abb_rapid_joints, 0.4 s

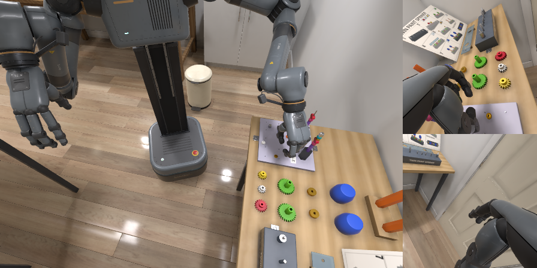R joints 15 28 -3 144 25 -115 29, 459 -244 278, 0 0 -100, 100 0 0, 96, tips 17 -13 122, 29 106 123, 6 107 125, -18 107 121. L joints 7 74 -28 113 39 -50 49, 555 373 87, 0 0 -100, -100 -7 0, 9, tips 18 -28 107, 25 -64 109, 6 -44 75, -13 -40 66. Torso joints 682. Base. Camera 826 41 639, -57 11 -81, 21 98 -2
T_ROB_R: MoveAbsJ [14.6,28.3,-2.9,143.8,25.0,-115.2,29.5], vmax, fine, tool0;
T_ROB_R: g_MoveTo 96.0;
T_ROB_R: Set_thumb [16.8,-12.7,121.9];
T_ROB_R: Set_index [29.1,105.9,123.5];
T_ROB_R: Set_middle [5.6,107.0,124.6];
T_ROB_R: Set_ring [-18.0,106.8,121.1];
T_ROB_L: MoveAbsJ [7.4,74.0,-28.3,112.9,38.9,-49.8,49.2], vmax, fine, tool0;
T_ROB_L: g_MoveTo 9.3;
T_ROB_L: Set_thumb [17.6,-28.1,107.5];
T_ROB_L: Set_index [25.5,-64.0,109.3];
T_ROB_L: Set_middle [5.6,-43.7,74.8];
T_ROB_L: Set_ring [-13.1,-40.2,66.4];
Set_torso [681.9];
Set_base [0.0,0.0,0.0];

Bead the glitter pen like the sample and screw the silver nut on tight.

T_ROB_L: MoveAbsJ [9.1,73.0,-33.1,107.4,44.8,-40.7,35.0], vmax, fine, tool0;
T_ROB_L: g_MoveTo 9.6;
T_ROB_L: Set_thumb [17.6,-28.0,107.5];
T_ROB_L: Set_index [24.8,-64.1,109.3];
T_ROB_L: Set_middle [5.6,-43.6,74.4];
T_ROB_L: Set_ring [-13.2,-40.5,66.2];
